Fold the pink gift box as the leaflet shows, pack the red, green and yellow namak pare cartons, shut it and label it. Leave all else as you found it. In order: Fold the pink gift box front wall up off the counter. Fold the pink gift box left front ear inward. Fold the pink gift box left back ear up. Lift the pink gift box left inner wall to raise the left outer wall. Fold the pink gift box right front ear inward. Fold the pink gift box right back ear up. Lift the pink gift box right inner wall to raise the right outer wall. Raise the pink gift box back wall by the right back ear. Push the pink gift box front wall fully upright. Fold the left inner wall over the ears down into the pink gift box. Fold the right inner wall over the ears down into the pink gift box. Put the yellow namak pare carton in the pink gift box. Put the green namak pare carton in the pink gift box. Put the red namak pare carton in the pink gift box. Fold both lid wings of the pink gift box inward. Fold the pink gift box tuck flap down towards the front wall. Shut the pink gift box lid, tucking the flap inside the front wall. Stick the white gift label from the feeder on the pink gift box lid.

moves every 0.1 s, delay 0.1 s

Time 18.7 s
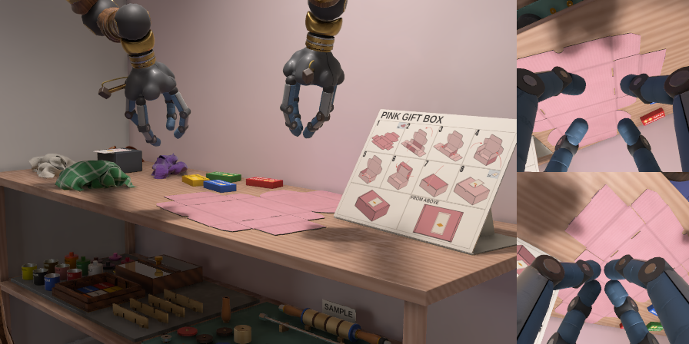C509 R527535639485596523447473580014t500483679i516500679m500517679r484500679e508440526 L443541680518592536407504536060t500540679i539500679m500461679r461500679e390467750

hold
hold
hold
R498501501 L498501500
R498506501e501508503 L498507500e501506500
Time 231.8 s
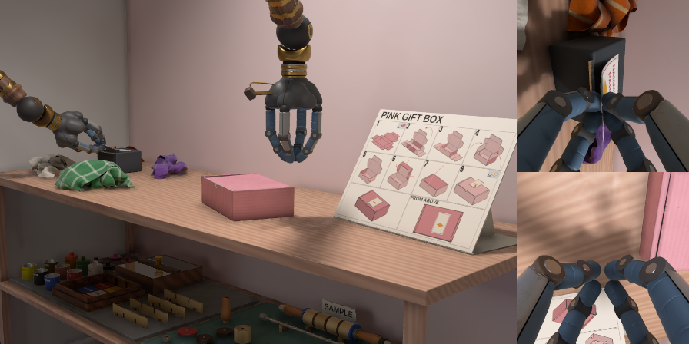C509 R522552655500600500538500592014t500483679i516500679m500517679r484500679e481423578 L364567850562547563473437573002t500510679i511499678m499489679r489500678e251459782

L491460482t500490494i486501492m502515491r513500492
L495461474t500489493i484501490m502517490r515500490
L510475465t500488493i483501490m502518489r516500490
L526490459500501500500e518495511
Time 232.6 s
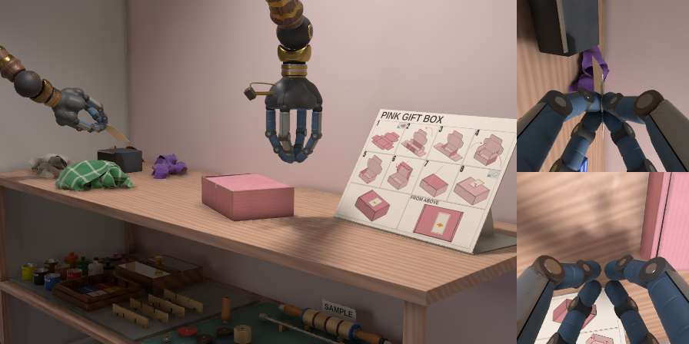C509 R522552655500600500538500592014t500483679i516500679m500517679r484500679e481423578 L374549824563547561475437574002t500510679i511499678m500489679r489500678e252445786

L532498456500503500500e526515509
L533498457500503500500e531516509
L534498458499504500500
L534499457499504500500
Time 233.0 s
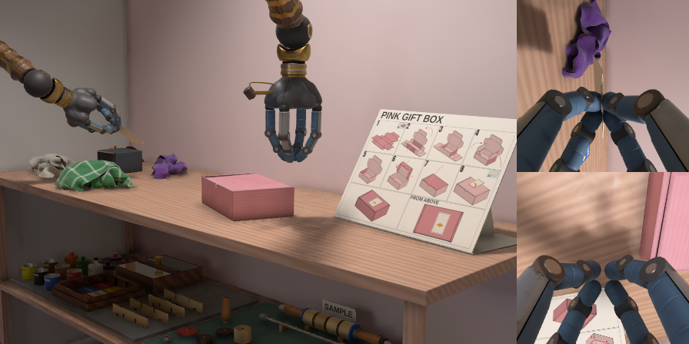C509 R522552655500600500539500592014t500483679i516500679m500517679r484500679e481423578 L388548805566548558479437575002t500510678i511500678m500489679r489500678e261453789

L533498457500504500500
L532498457500503500500
L532498457500503500500
L532498456500504500500
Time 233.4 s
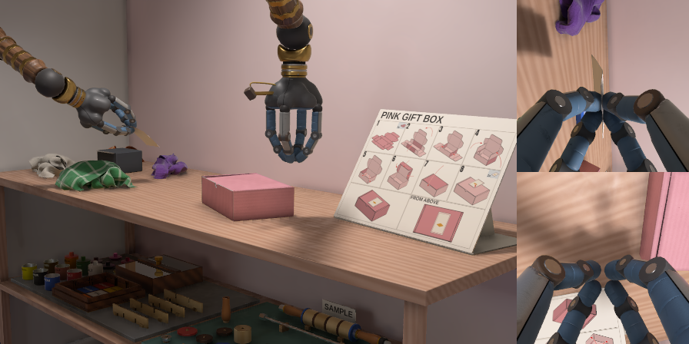C509 R522552655500600500538500592014t500483679i516500679m500517679r484500679e481423578 L404548787569549554484438577002t500510678i511500678m500489679r489500678e275461791

L533498457500504500500e544519500
L533498458500503500500
L532498458500503500500
L532498457500504500500
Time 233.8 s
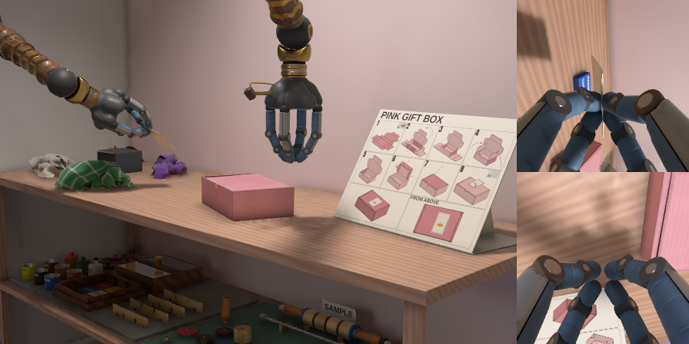C509 R522552655500600500538500592014t500483679i516500679m500517679r484500679e481423578 L419547767571549550488438578002t500510678i511500678m500489679r489500678e294470791

L532499457499504500500i489500494m503512494
L532498458499503500500
L532497457500503500500
L532498457500504500500t499491495m500513493
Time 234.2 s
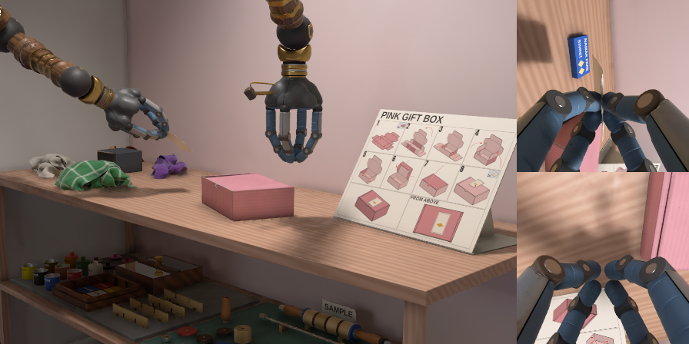C509 R522552655500600500538500592014t500483679i516500679m500517679r484500679e481423578 L434547749574550546492439579002t500510678i511499678m500489679r489500678e312479786

L532499458500504500500
L532498458500504500500
L532498458500504500500e544510478
L531498458499503500500t499490494i487500492m500514491r512500492
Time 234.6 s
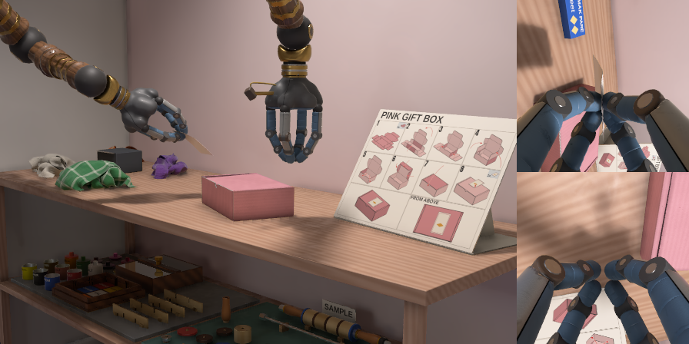C509 R522552655500600500538500592014t500483679i516500679m500517679r484500679e481423578 L449546729576550542497438579002t500510679i511499678m500489679r489500678e331487778

L531498458499503500500i488500493m500513492r511500493
L531497458500504500500t499489494i486500492m501515491r513500492
L532497458500504500500t499488493i484500491m501517490r515500491
L531498459499504500500i484500490m501517489r516500490
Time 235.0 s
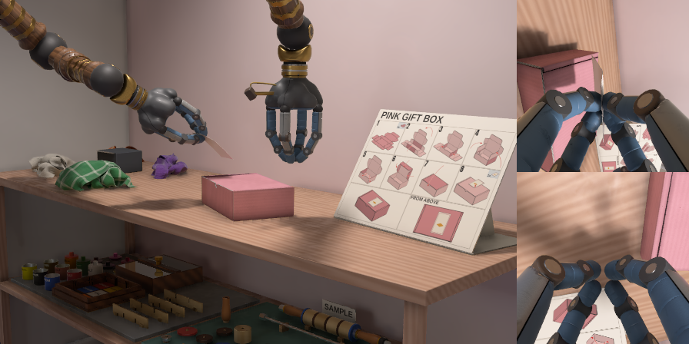C509 R522552655500600500538500592014t500483679i516500679m500517679r484500679e481423578 L464546711577551538501439579001t500510678i511499678m500489679r489500678e349491766

L528498463499504500500
L523498468500504500500e528498478
L518498476e522497482
L513497483e515498486
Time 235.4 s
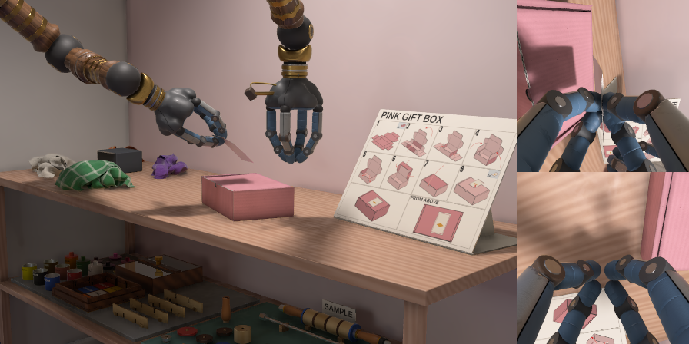C509 R522552655500600500538500592014t500483679i516500679m500517679r484500679e481423578 L477546693578552534506439579001t500510678i511499678m500489678r489500678e364492754

L506498491499501499500t499489494i487500492m501515491r513500492
Lt499491494i489500493m501513492r511500493
L498499501t499491495i489501494m501512493r511500494
Lt499491495
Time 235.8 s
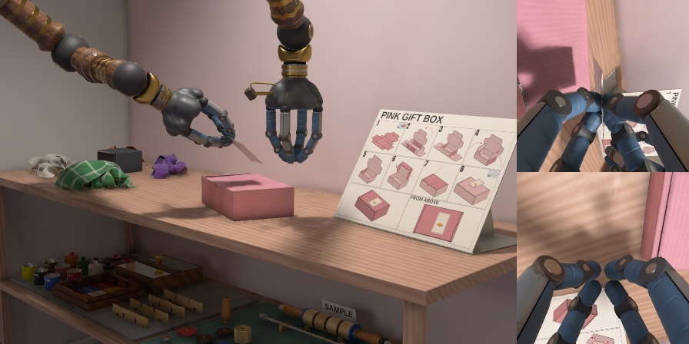C509 R522552655500600500538500592014t500483679i516500679m500517679r484500679e481423578 L481545689579552533506439579001t500510678i511499678m500489678r489500678e367492750

Lt499491495
hold
R497499506 L506506503
R493499517 L519517509
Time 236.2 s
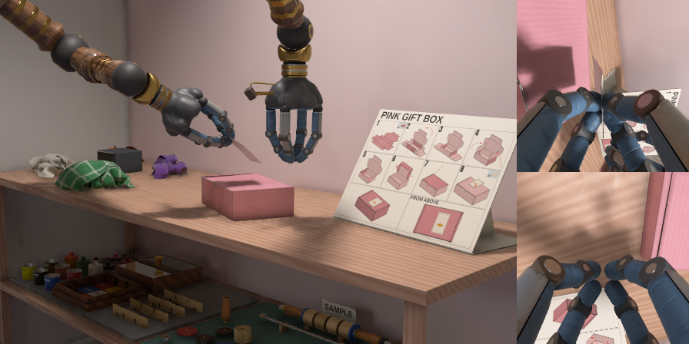C509 R522552655500600500538500592014t500483679i516500679m500517679r484500679e481423578 L481545689579552533507439579002t500510679i511499678m500489679r489500678e367492750

R491500526 L522525511
R490500530e501506526 L516527508t499490494i487500493m501514492r513500492
R489499531e500504527 L507523503t499489493i486500492m501516491r514500491
R488498531e500507528 L497518500t499487492i484501490m501517489r516500489e500506494
